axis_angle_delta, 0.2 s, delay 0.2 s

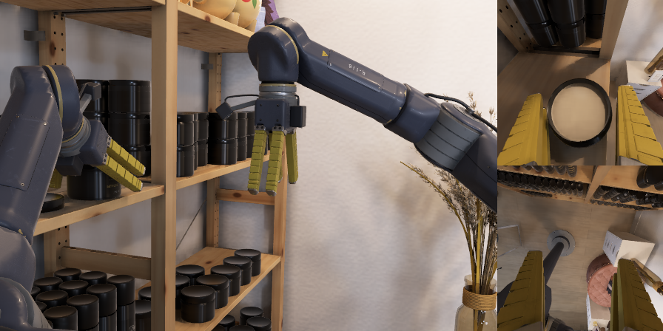R 585 0 1412, 0 0 -100, 53 -85 0, 110. L 774 238 1421, 60 -56 -57, -68 -73 0, 110. Camera -64 588 1559, 77 -63 -12, -63 -78 2

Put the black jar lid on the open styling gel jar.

right position: 0.0 0.0 0.0
left position: -3.8 3.8 3.6; rotation: 0.21 0.12 0.97 0.8
